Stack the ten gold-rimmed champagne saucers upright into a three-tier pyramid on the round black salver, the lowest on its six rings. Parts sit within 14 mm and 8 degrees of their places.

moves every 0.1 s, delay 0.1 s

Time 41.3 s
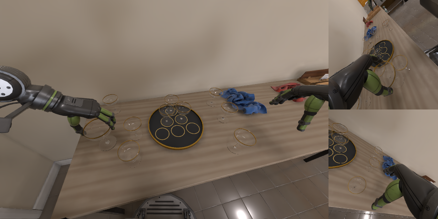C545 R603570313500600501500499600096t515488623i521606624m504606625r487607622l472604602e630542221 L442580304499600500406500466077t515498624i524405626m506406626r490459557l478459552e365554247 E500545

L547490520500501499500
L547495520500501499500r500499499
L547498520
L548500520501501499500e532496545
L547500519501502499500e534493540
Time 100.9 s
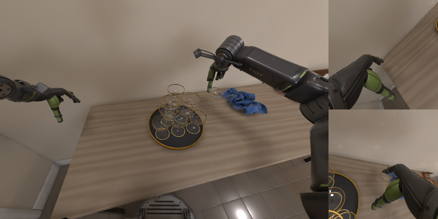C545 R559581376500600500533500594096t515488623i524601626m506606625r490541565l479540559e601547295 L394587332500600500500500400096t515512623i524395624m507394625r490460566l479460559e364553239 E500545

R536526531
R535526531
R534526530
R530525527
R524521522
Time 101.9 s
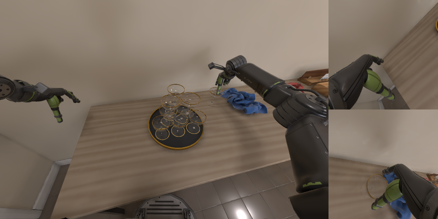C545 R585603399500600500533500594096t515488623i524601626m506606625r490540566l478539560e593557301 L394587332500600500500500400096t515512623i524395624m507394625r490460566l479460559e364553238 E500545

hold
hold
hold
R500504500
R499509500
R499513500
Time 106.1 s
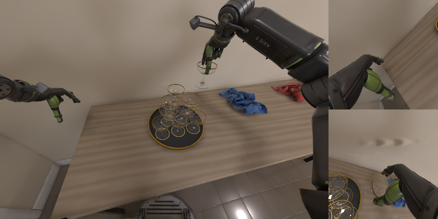C545 R544555372500600500515499599078t515500624i524592626m506595625r489543556l478542551e593534298 L394587332500600500500500400096t515512623i524395624m507394625r490460566l479460559e364553238 E500545

R458483469499496501500
R459487470499496501500
R463494472500497500500
R470501477500498500500
R480507484
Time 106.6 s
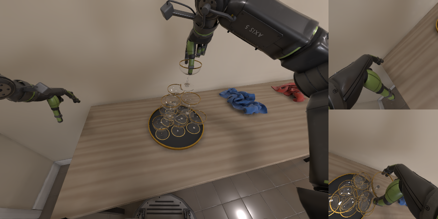C545 R521548356500600501508499600078t515500624i524592626m506595625r489543556l478542551e584528301 L394587332500600500500500400096t515512623i524395624m507394625r490460566l479460559e365553239 E500545

R491510492
R498508496
R501504498
hold
R501499499
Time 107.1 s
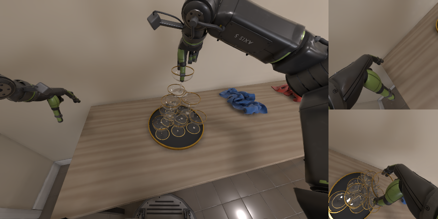C545 R515552352500600500507500600078t515500624i524592626m506595625r489543556l478542551e582529302 L394587332500600500500500400096t515512623i524395624m507394625r490460566l479460559e365553239 E500545

hold
hold
R500502499
R499506500
R499507500
R500505500
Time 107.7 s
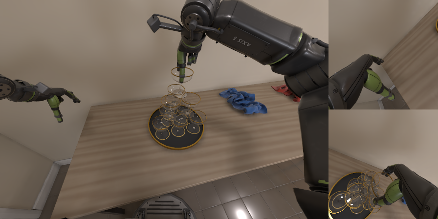C545 R515554352500600500507500600078t515500624i524592626m506595625r489543556l478542551e582530302 L394587332500600500500500400096t515512623i524395624m507394625r490460566l479460559e365553239 E500545

R501504499
R501503498t501513501i498493500
hold
hold
hold
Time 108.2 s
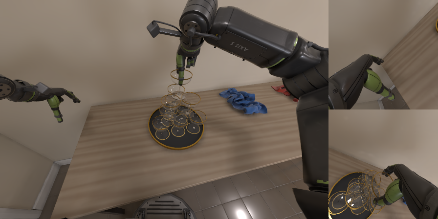C545 R514556352500600501507499600078t515500624i523592626m506595625r489543556l478542551e582531303 L394587332500600500500500400096t515512623i524395624m507394625r490460566l479460559e365553239 E500545

Rt501506501i500496500m500497500
R501499499t499500500i501500500m501500500
Rt500498500i500502500m500502500
R501497499t500496500i500504500m500504500
R501491499t500491499i500512499m500511500r500499502l500499501
R502485498t500490498m500509500r501497503l501497503
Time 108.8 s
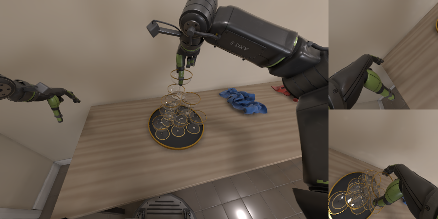C545 R514556352500600500507500600086t515496624i523595625m506598625r489543556l478542551e582531302 L394587332500600500500500400096t515512623i524395624m507394625r490460566l479460559e365553239 E500545

R507478494t500494499r500498506l500499504
R514473487i500502500m500501500r500499504l501499503
R525476477r500500503l501500506e520487485
R533483468r500500502e532488478
R537490464r500500502e537489472
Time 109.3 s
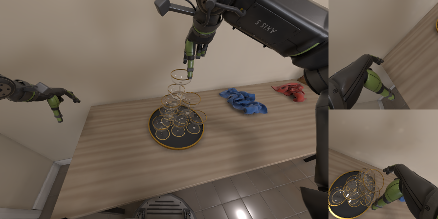C545 R522544345500600501507499600096t515488623i524606624m506606625r490540562l479539557e586525298 L394587332500600500500500400096t515512623i524395624m507394625r490460566l479460559e365553239 E500545

R537494464r500500502e536491470
R533497468r500500502e531498474
R528498473r500500502
R520499481
R514498487
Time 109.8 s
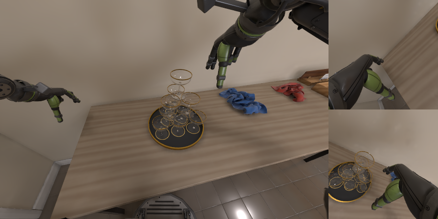C545 R539542329500600501507499600096t515488623i524605624m506606625r490540565l479540559e604523284 L394587332500600500500500400096t515512623i524395624m507394625r490460566l479460559e364553239 E500545

R507499493
hold
hold
hold
R501499499
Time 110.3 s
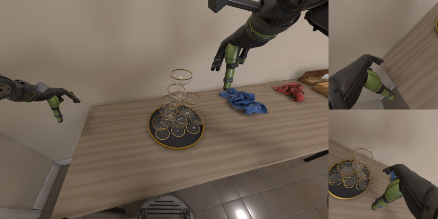C545 R541542326500600500507500600096t515488623i524605624m506606625r490540566l479540559e607524282 L394587332500600500500500400096t515512623i524395624m507394625r490460566l479460559e364553239 E500545

hold
hold
hold
hold
hold
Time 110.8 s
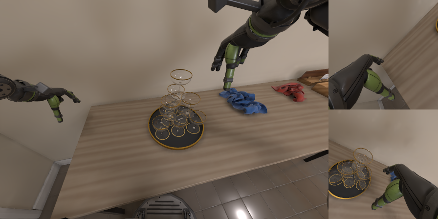C545 R541542326500600500507500600096t515488623i524605624m506606625r490540566l479540559e607524282 L394587332500600500500500400096t515512623i524395624m507394625r490460566l479460559e364553239 E500545

hold
hold
hold
hold
hold
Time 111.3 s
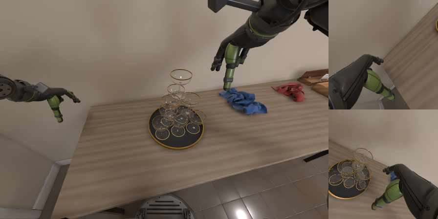C545 R541542326500600500507500600096t515488623i524605624m506606625r490540566l479540559e607524282 L394587332500600500500500400096t515512623i524395624m507394625r490460566l479460559e364553239 E500545

done
